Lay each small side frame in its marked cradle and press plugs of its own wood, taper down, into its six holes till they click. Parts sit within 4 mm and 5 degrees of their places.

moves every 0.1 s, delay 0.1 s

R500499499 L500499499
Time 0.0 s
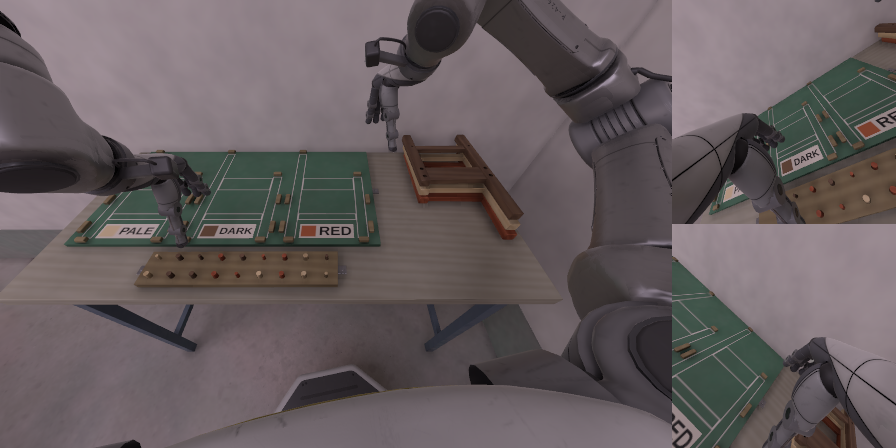C550 R526564371500600500483500598104t509490633i525612635m507613635r489613631e611544334 L438578323500600500517500402104t509510633i525388635m506387635r489387631e360550283

R500497499 L500497499
R500493499e499494501 L500492499e501494501
R500486499e500487500 L500486499e500487501
R500479498e499482501 L501480499e500482500
R501474498e498479501 L500475498e501479501
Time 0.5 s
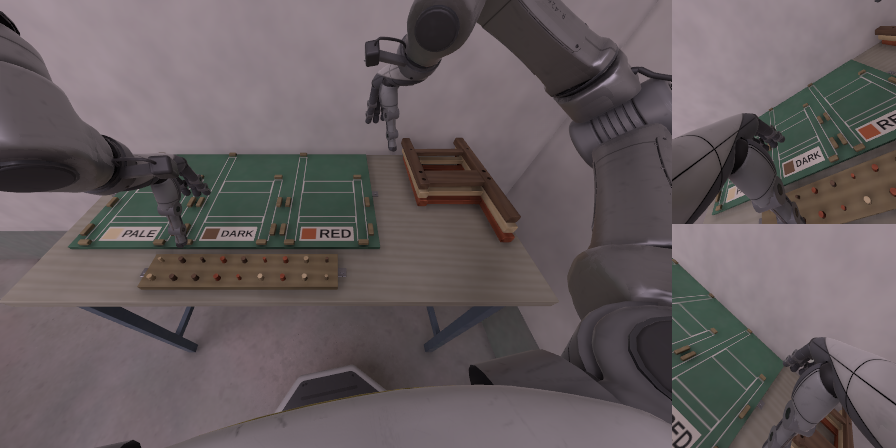C550 R526563371500600500483500598104t509490633i525612635m507613635r489613631e611544334 L438577323500600500518500402104t509510633i525388635m506387635r489387631e360551283

R500473499e498477501 L500473499e501477501
R500479499e499481501 L500478499e500481500
R500480499e499482501 L501480499e500482500
R501481499e500482501 L501481499e500482500
R501478499e499480500 L500478498e500479501
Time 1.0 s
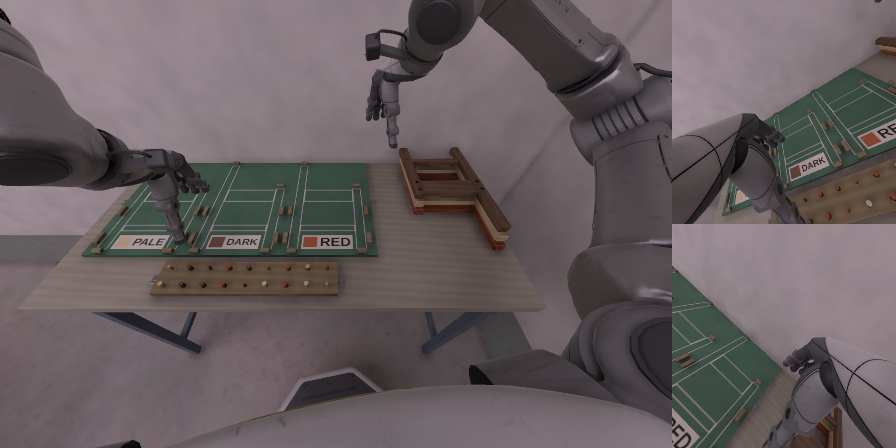C550 R526562371500600500483500598104t509490633i525612635m507613635r489613631e611544334 L438576324500600500517500402104t509510633i525388635m506387635r489387631e360550283

R500480499e499482501 L500480498e500482500
R500478498e499481501 L500479499e500482500
R500479498e499480501 L500479499e500481500
R500476499e499477501 L501476499e500478501
R500477499e499478501 L501477499e500478500
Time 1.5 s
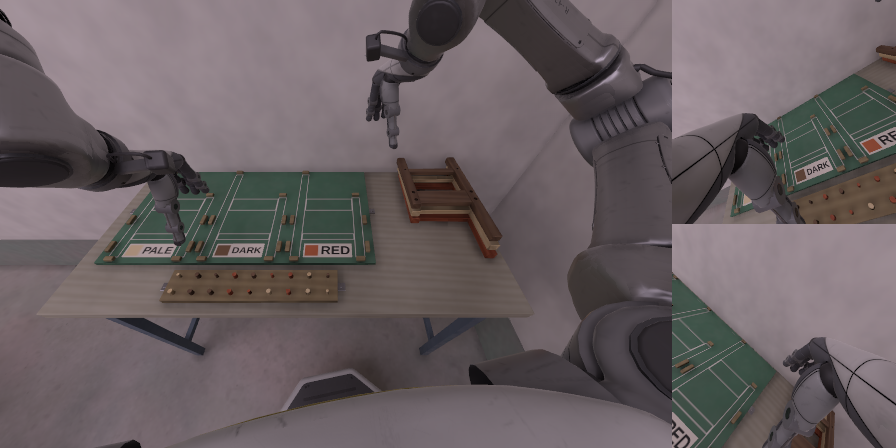C550 R526562371500600500483500598104t509490633i525612635m507613635r489613631e611543334 L438576323500600500518500402104t509510633i525388635m506387635r489387631e360550283

R501476499e499478500 L500476499e499477500
R501480499e500482500 L500480499e499481500
R500484499e499485501 L500484499e499485500
R500491499e499490501 L501491499e500491501
hold
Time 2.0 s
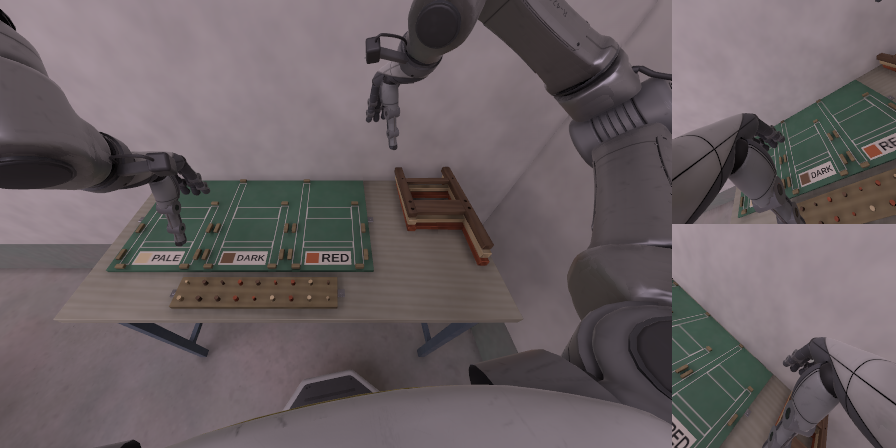C550 R526563371500600500483500598104t509490633i525612635m507613635r489613631e611545334 L438577324500600500518500402104t509510633i525388635m506387635r489387631e360551283

hold
hold
R500498498
R500498498 L500498498
B503501504
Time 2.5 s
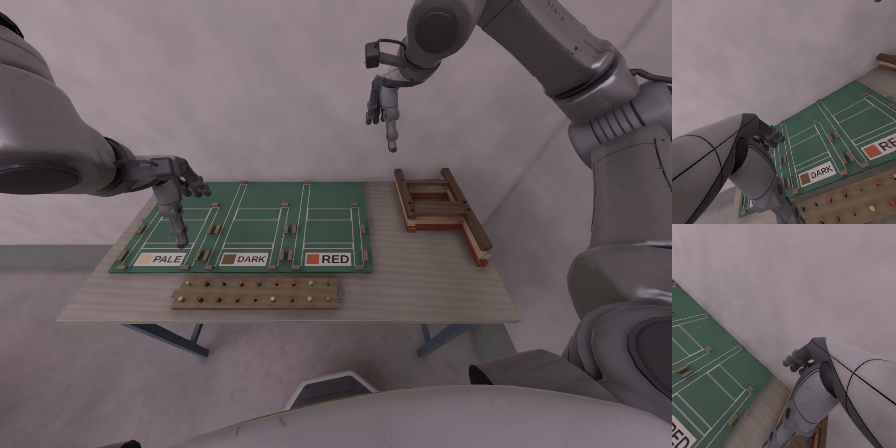C550 R526564371500600500483500598104t509490633i525612635m507613635r489613631e611544333 L438578323500600500518500402104t509510633i525388635m506387635r489387631e360551283

B512502517
B525505534
B536507548
B541509555
B540508555
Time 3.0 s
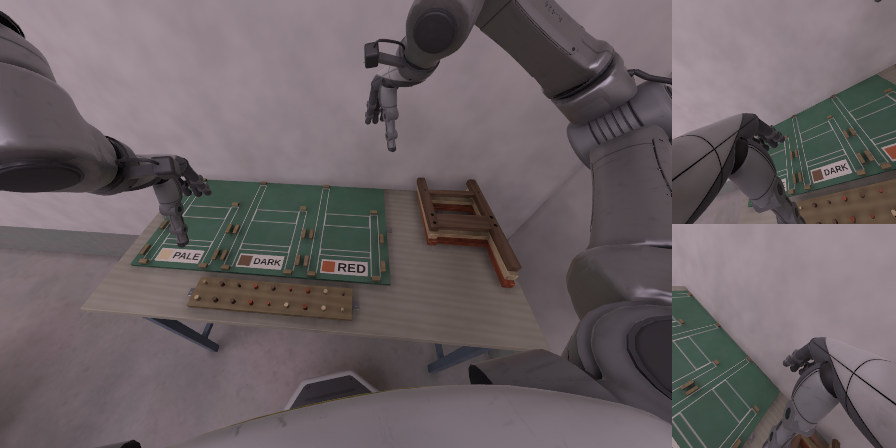C550 R526564372500600499483500598104t509490633i525612635m507613635r489613631e610544334 L437578324500600500518500402104t509510633i525388635m506387635r489387631e360551283

B534507547
B523505533
B510503516
hold
hold
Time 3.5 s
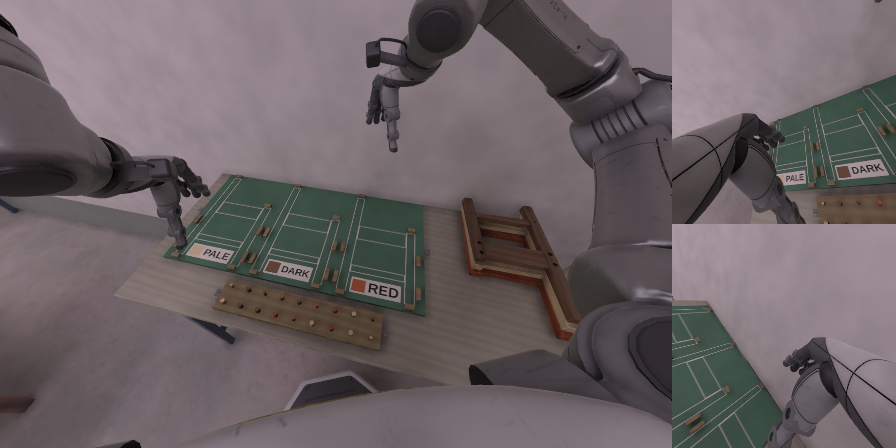C550 R527564370500600500483500598104t509490633i525612635m507613635r489613631e612544332 L438578322501600500517500402104t509510633i525388635m506387635r489387631e361550282

hold
hold
hold
hold
hold
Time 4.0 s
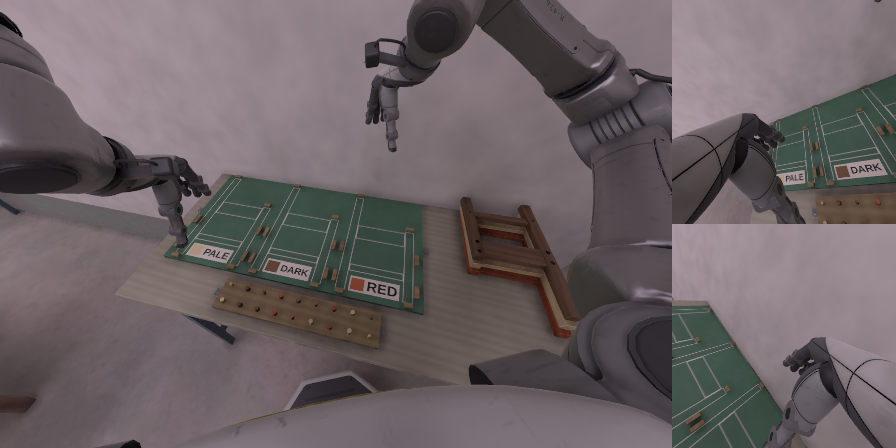C550 R526564371500600499483501598104t509490633i525612635m507613635r489613631e611544333 L438578323500600500518500402104t509510633i525388635m506387635r489387631e360551283

hold
hold
hold
R500500499
R500501497499500501500
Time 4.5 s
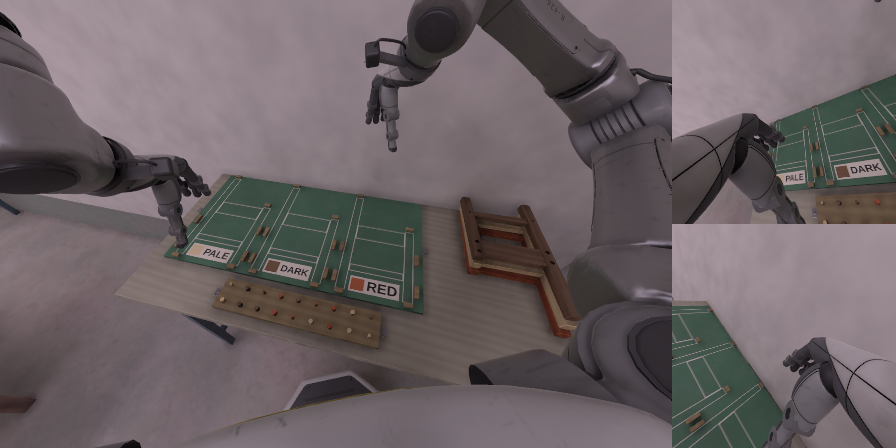C550 R526564371500600500483500598104t509490633i525612635m507613635r489613631e611544334 L438578323500600500518500402104t509510633i525388635m506387635r489387631e360551283

R499502494497499502500
R498504490495498503500e504503498
R497505486493498505500e507502496
R497506482491498507500e507503495
R496507478488497509500e508505494
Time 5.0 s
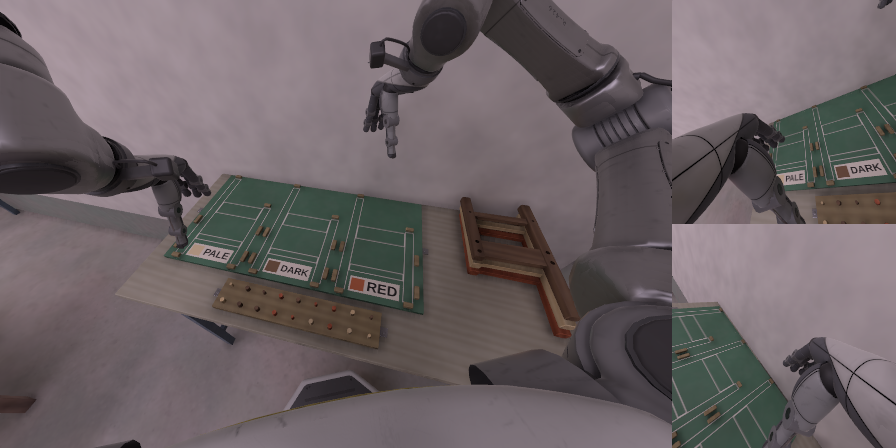C550 R525566366494599491480507598104t509490633i525612635m507613635r489613631e613545333 L438578323500600500518500402104t509510633i525388635m506387635r489387631e360551283

R495507474486497510500e510507493
R494505471484498512500e513507491
R494502468481498514500e513508490
R494498466479499516500e514507488
R493492464476501518500e517507486
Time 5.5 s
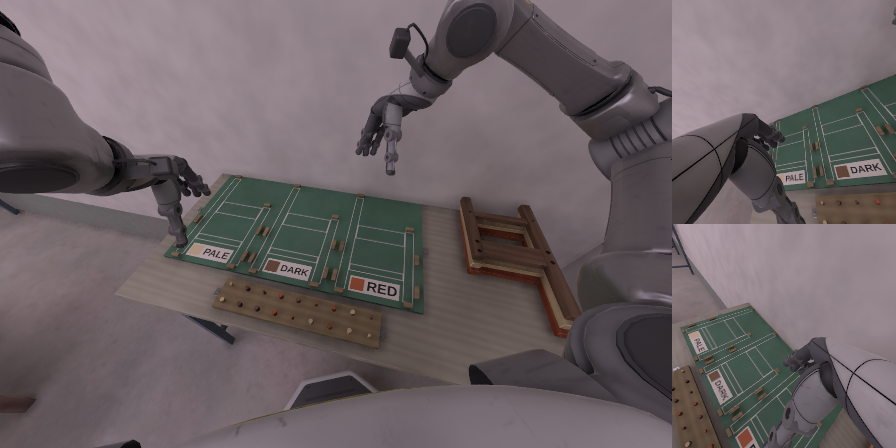C550 R520568349473588461471532590104t509490633i525612635m507613635r489613631e621548327 L438578323500600500518500402104t509510633i525388635m506387635r489387631e360550283

R493487464474503519500e517507485
R494479466471504521500e517508483
R495471471469506522500e518508483
R495464477466509523500e518507482
R494457487463512524500e515507483
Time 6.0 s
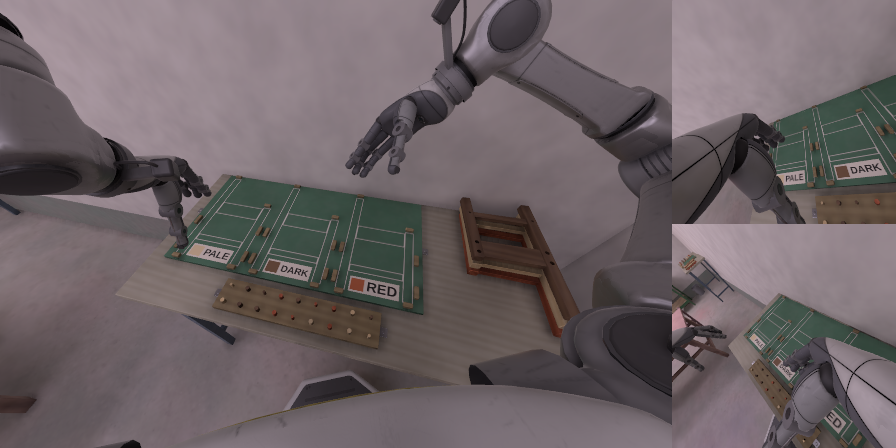C550 R516557333445549432462558572104t509490633i525612635m507613635r489613631e628550320 L438578323500600500517500402104t509510633i525388635m506387635r489387631e360551283

R493451500460514526500e512509487
R493449515456516527500e507513492
R496451532452518526500e504515495
R501455546450520525500e504511495
R508462555450522522500e507505491
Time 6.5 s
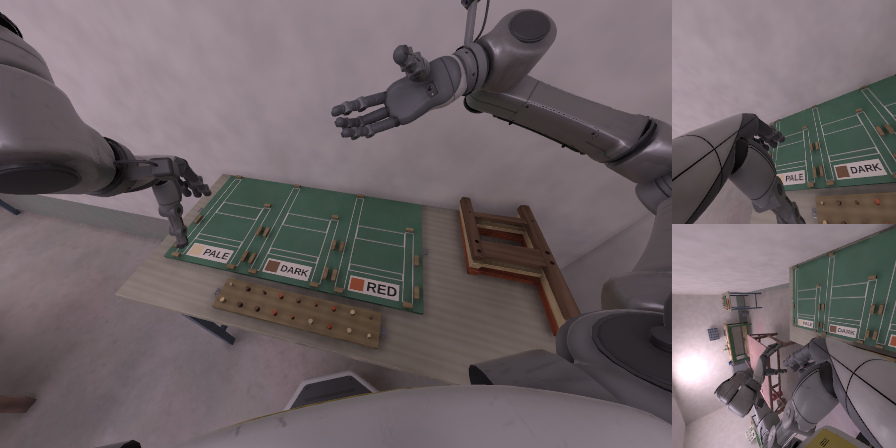C550 R512529341423468445445578531104t509490633i525612635m507613635r489613631e634554313 L438578323500600500517500402104t509510633i525388635m506387635r489387631e360551283

R515469557450523517500e510494487
R521478552450523513500e514482481 Le500500501
R525485543450522510500e515470475
R528493536449521508500e516467471
R530498528450520508500e513467470
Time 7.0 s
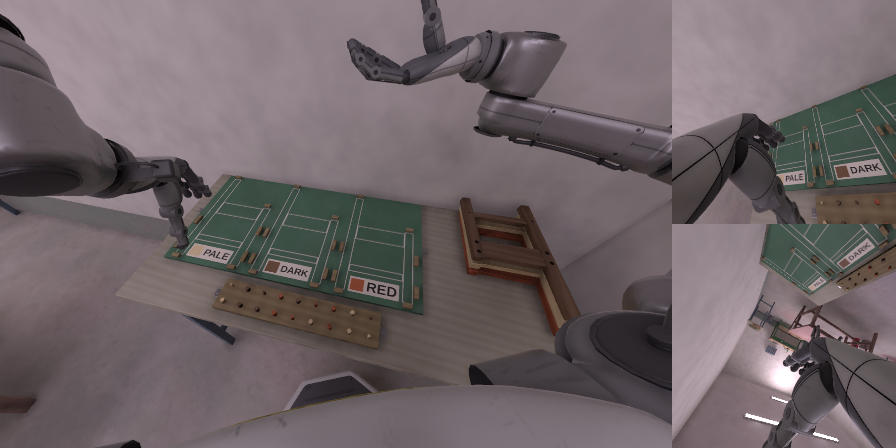C550 R522515371430433525429570488104t509490633i525612635m507613635r489613631e640548304 L438578323500600500517500402104t509510633i525388635m506387635r489387631e360551283

R531503521452519508500e512469469
R531509514454517508500e509470470
R531518508455517508500e507472470
R533532504455517507500e506476470
R537550502456518505500e504480473
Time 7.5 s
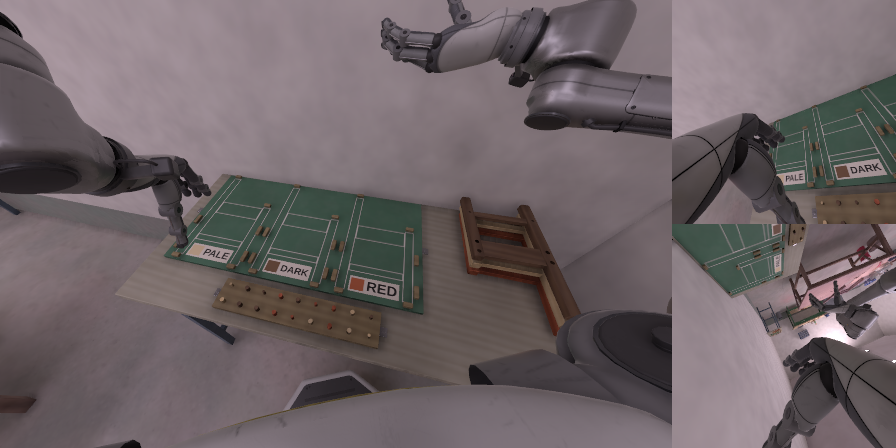C550 R540523383456475586413536466104t509490633i525612635m506613635r489613631e645531288 L438578324500600500518500402104t509510633i525388635m506387635r489387631e360551283

R544565502456519503500e503484476
R550578498457520501500
R551585487457519501500
R551583476459519500500
R548580465460517500500
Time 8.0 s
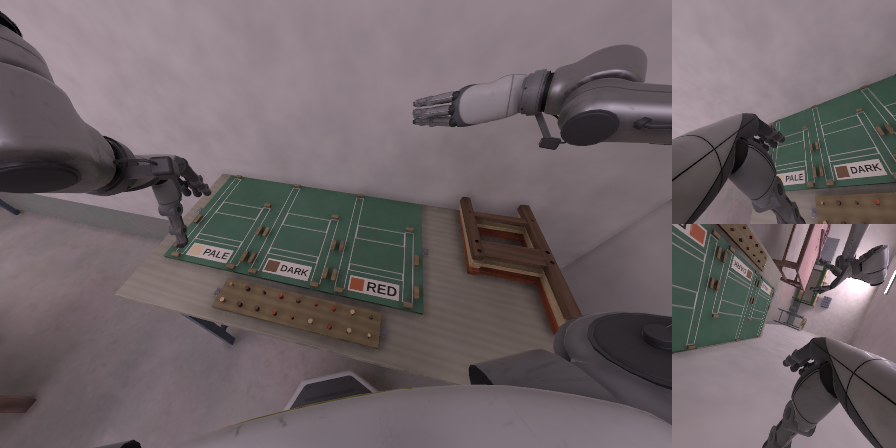C550 R565563381487544589402509481104t509490633i525612635m506613635r489613631e647522274 L438578324500600500517500402104t509510633i525388635m506387635r489387631e360551283

R544576455461515501500
R539570448463514501500
R534562443466513501500
R530553441469511501500
R524542442472510502500
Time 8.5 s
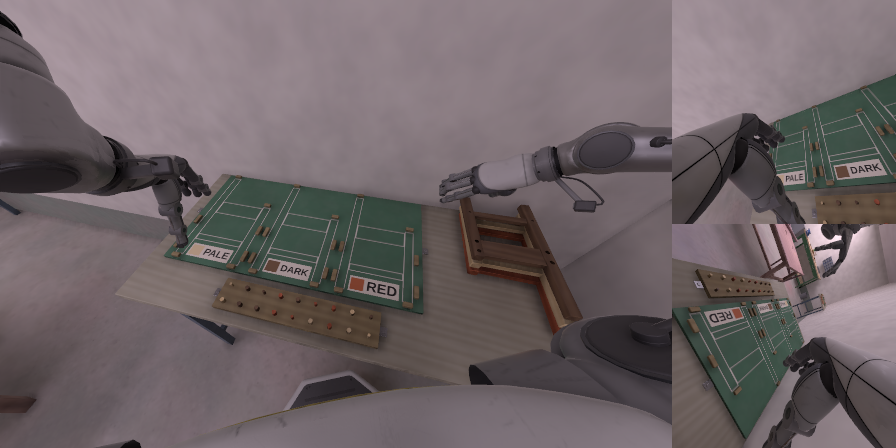C550 R587602354503589545400501504104t509490633i525612635m506613635r489613631e646516265 L438578324500600500518500402104t509510633i525388635m506387635r489387631e360551283

R518533446475509503500
R514525453479508503500
R510518460483506503500
R506512468487505502500
R503508476490504502500
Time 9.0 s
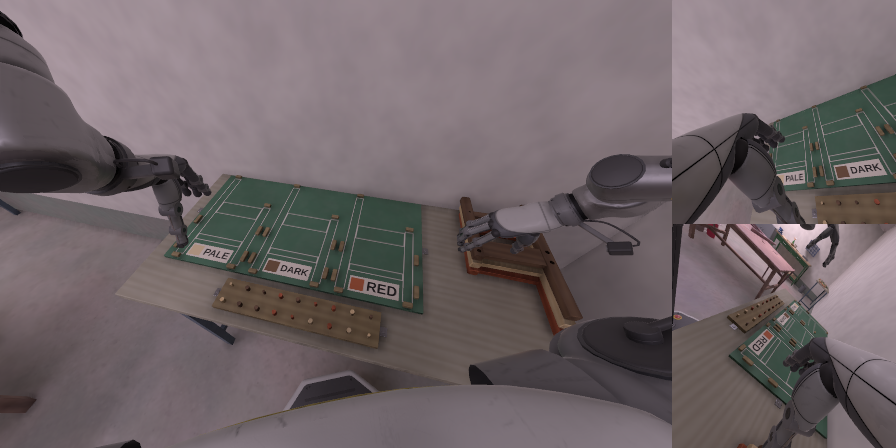C550 R595618328501600508402500518104t509490633i525612635m506613635r489613631e645512261 L438578324500600500518500402104t509510633i525388635m506387635r489387631e360551284

R502504484493502501500
R501501493497501500500
hold
R500499499500500500500
hold
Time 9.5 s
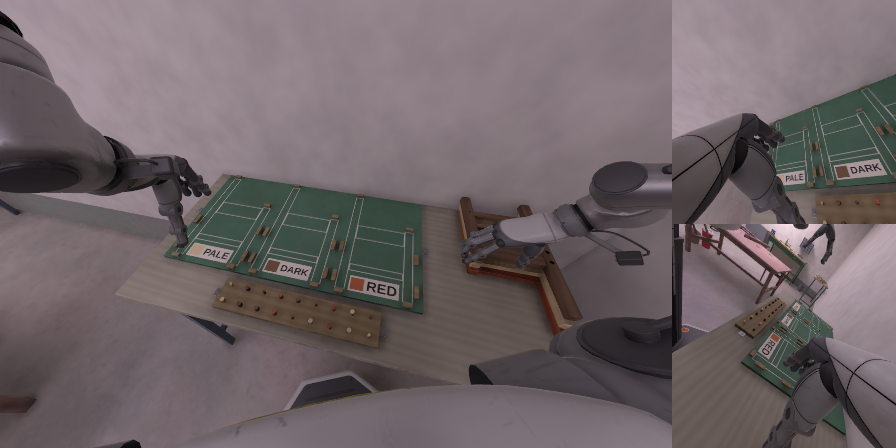C550 R596620323500600500402500522104t509490633i525612635m506613635r489613631e645512260 L438578324500600500518500402104t509510633i525388635m506387635r489387631e360551284

hold
R504500501500496500500t500503501i500497501m500497500r500497500
R509501504500491500500t501507501i500493501m500493500r500493500
R514502507500486500500t501509500i500490500m500490500r500490500
R517503509500484500500t502510500i500490499m500489500r500490500
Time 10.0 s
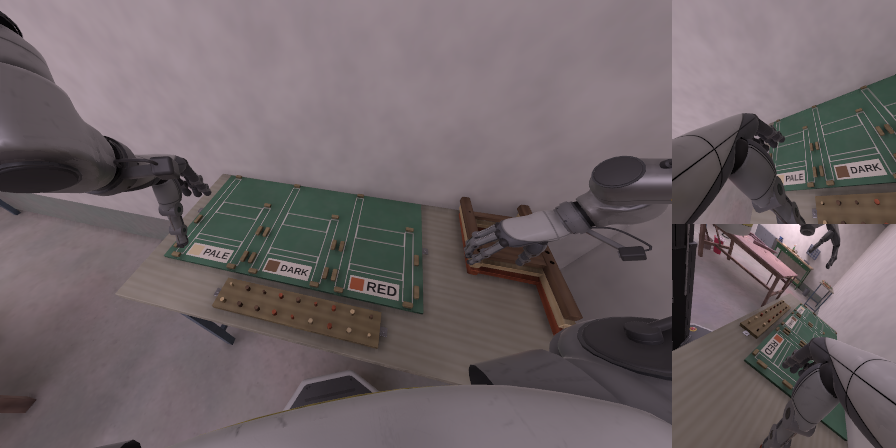C550 R600620324500600500401500510092t510497634i525604636m506606635r489606631e646514262 L438578324500600500517500402104t509510633i525388635m506387635r489387631e360551284

R519503510500482500500t500510501i500497500m500497500r500496500
R520503509500481500500t500499500m500499500
R520503509500481500500t500500499i500499500m500498500r500498500
R520503510500481499500t500513500i500491500m500495500
R520503510500481499500t500499500i500502500m500499500r500499500
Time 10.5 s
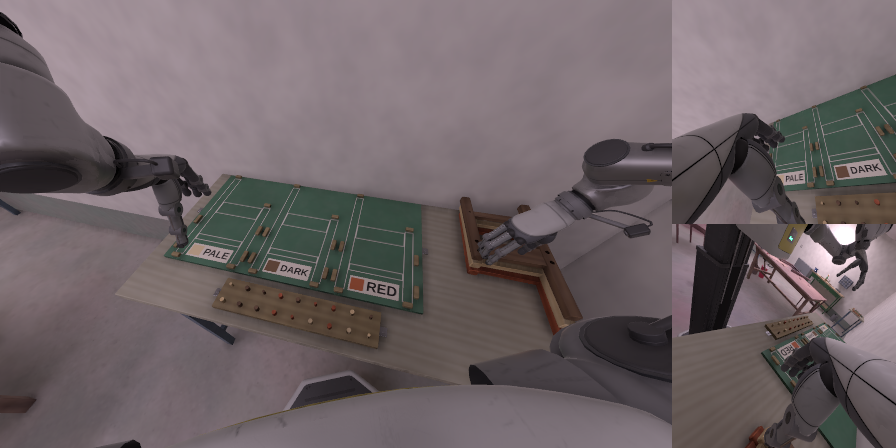C550 R609622329499600500402499480080t511503634i525599636m506600635r489600631e648521268 L438578324500600500518500402104t509510633i525388635m506387635r489387631e360551283

R520503510500481499500t500497500i500501500m500501500r500499500
R520503510500481499500t499494499m500501500
R519503510500480499500
R519503510500480499500
R520503510500481499500
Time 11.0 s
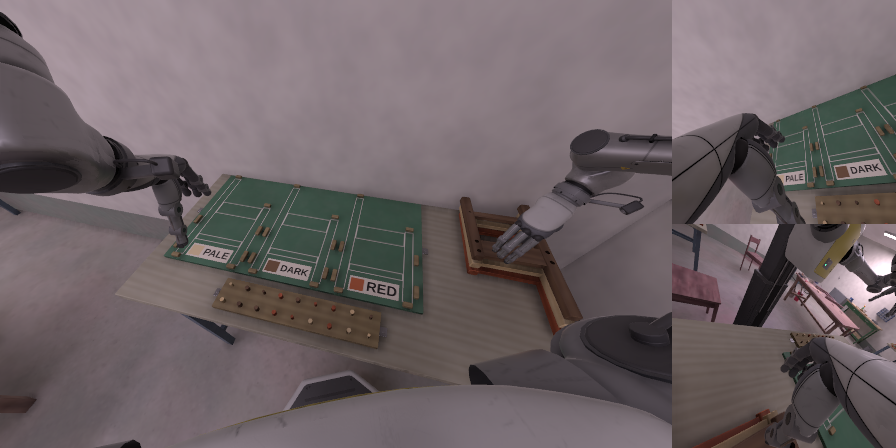C550 R621624336499600500417499444079t511503634i525598636m506599635r489599631e648531279 L438578324500600500518500402104t509510633i525388635m506387635r489387631e360551283

R520503510500481499500
R520503510500481499500
R519504510500481499500
R519505509501481499500
R518508509501481499500
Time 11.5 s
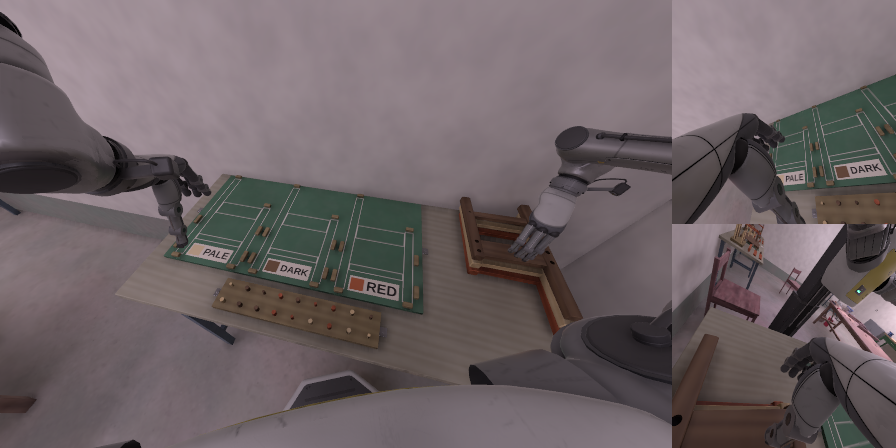C550 R632627341499600500441499419079t511503634i525598636m506599635r489599631e647539287 L438578324500600500518500402104t509510633i525388635m506387635r489387631e360551283

R517510508500481499500
R515513508500480499500
R513515507501481499500
R509515504501484499500
R505514501501487499500
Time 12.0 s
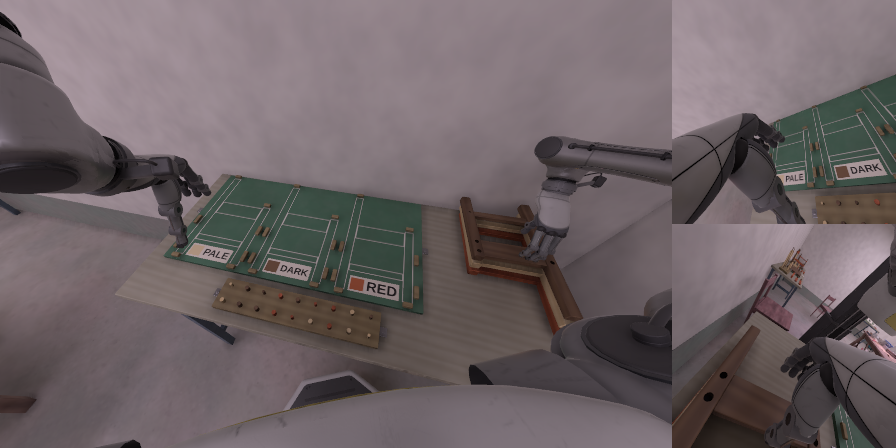C550 R639633345499600499468499405079t511503634i525598636m506599635r489599631e646546292 L437578324500600500518500402104t509510633i525388635m506387635r489387631e360551283

R502512500500491499500
R500509500500495499500
hold
R499501499
hold
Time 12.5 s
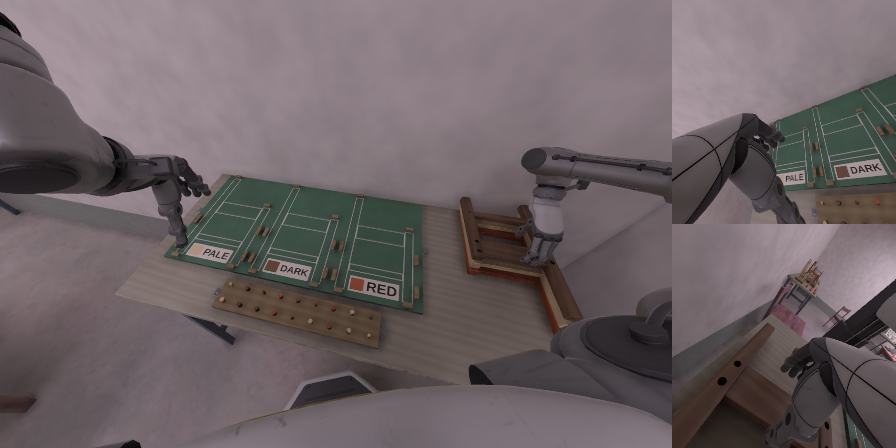C550 R640638345499600499479499402079t511503634i525598636m506599635r489599631e645550295 L437578323500600500518500402104t509510633i525388635m506387635r489387631e360551283

hold
hold
hold
R499498498 L499499498
R499497498 L498499497
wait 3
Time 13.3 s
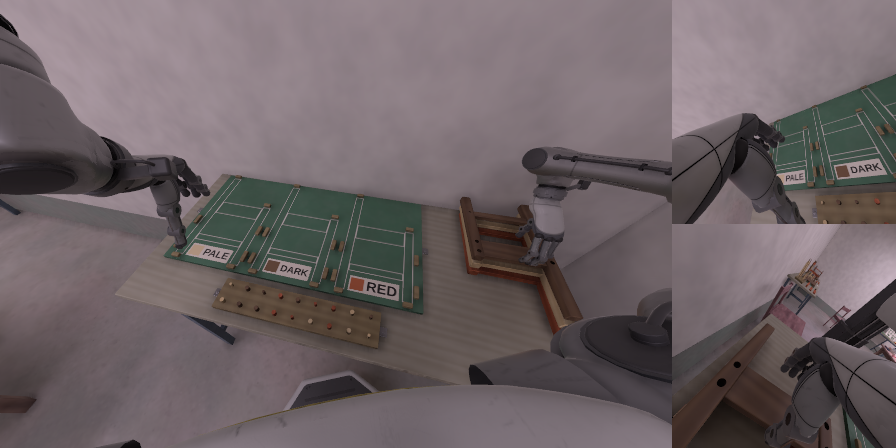C550 R640638345500600499479499402079t511503634i525598636m506599635r489599631e645549295 L437578323500600500518500402104t509510633i525388635m506387635r489387631e360551283

hold
R498512500501499500500t501504500i500498500m500497500r500496500
R498524500t501506500i500497500m500495500r500495500
R498525500t501506500i500497500m500495500r500495500
R500517500t501505500i500497500m500495500r500495500
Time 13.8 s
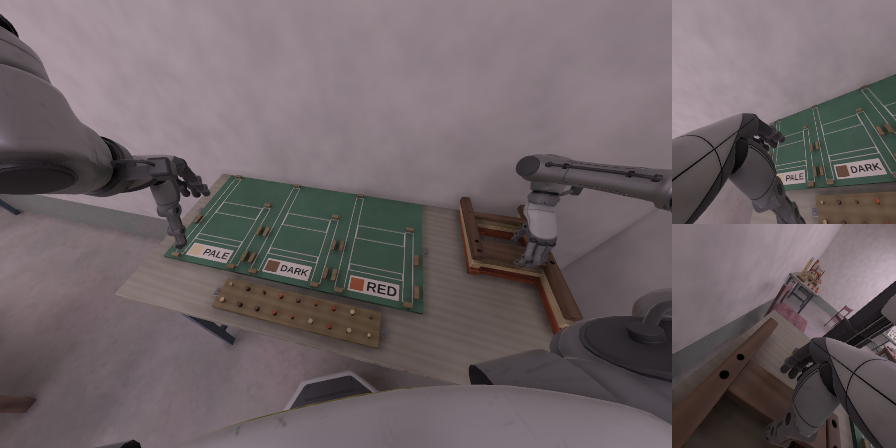C550 R640644346499600500480500402072t512508634i525596636m506595635r489595631e644552296 L437578323500600500518500402104t509510633i525388635m506387635r489387631e360551283

R499508498t501505500i500497500m500495500r500495500
R499501498t501505500i500497500m500495500r500495500
Rt501505501i500497500m500495500r500495500
Rt500499500i500496500m500495500r500495500
Ri500496500m500495500r500495500
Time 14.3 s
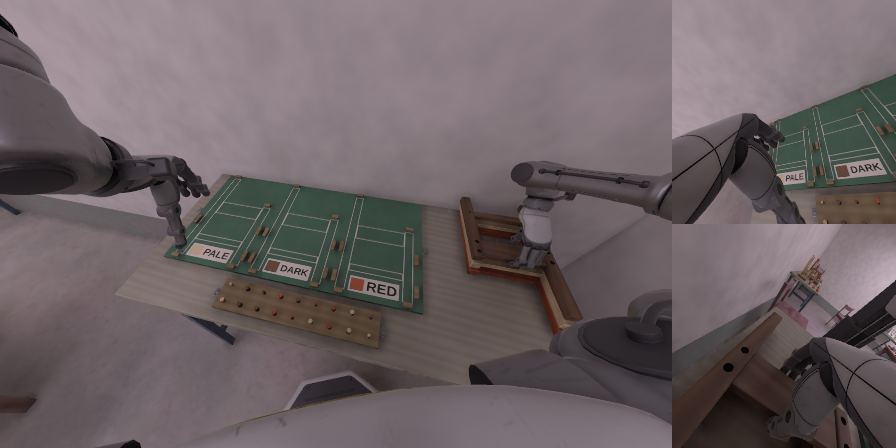C550 R640648346499600500480500402060t512513634i525591636m506588635r489587631e644555297 L437578323500600500518500402104t509510633i525388635m506387635r489387631e360551283

Ri500496500m501500500r500501500
Ri500496500m500501500r500501500
Ri500495500
R499499499i500495500
Rt501509500i500496499m500497499r500499500
Rt502526497i499488498m500492499r500497500
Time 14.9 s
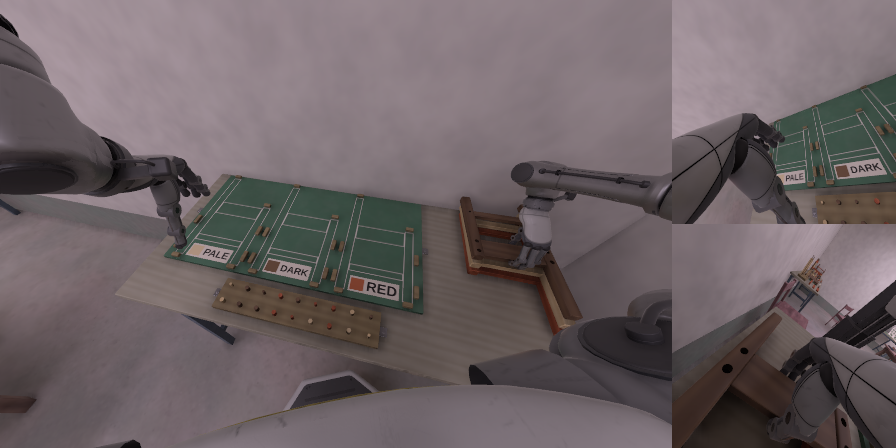C550 R640648346499600500480500402059t512511634i525585636m506587635r489587631e644555297 L437578323500600500518500402104t509510633i525388635m506387635r489387631e360551283

Rt504541490i499479495m500488497r500494499
R499497499t504543488i498476494m500488497r500494499
R499496499t504544488i498474494m500486497r500494499e499497502
R499492499t504543488e500493502
R499487498t504543487r500494499e501494500
R500481498t504544487e501493498
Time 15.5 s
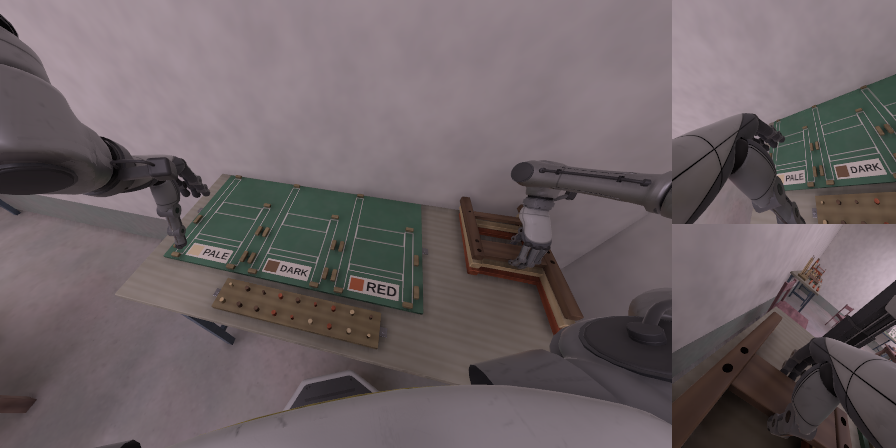C550 R639647346499600500480500402054t513514634i525584635m507585635r489585631e644553296 L437578323500600500518500402104t509510633i525388635m506387635r489387631e359551282

R500479499t504544487e501491496
R499483499t504544487
R499491499t504544487
Rt504544487
Rt504544487
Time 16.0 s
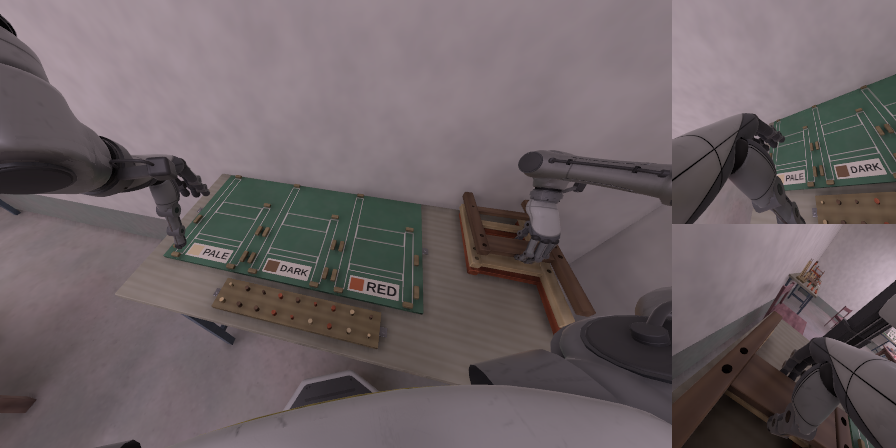C550 R640640346499600500480499402054t513514634i525584635m507585635r489585631e644550295 L437577323500600500518500402104t509510633i525388635m506387635r489387631e359551283

R498497499501501499500t504544487
R492497498501503499500t504544487
R484497498502507499500t504544487
R473497498501512500500t504544487
R464497498501516500500t504544487
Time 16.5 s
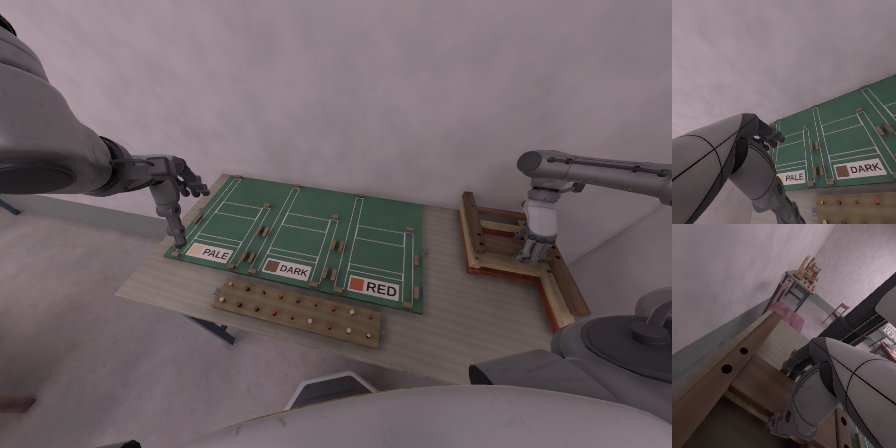C550 R637640346500600500475500403054t513514634i525584635m507585635r489585631e644550295 L437577323500600500518500402104t509510633i525388635m506387635r489387631e359551282

R455498498501520500500t504544487
R451498498501523500500t504544487
R448497499501524500500t504544487
R447497499501524500500t504544487e499498503
R447497500501525500500t504544487e498497505
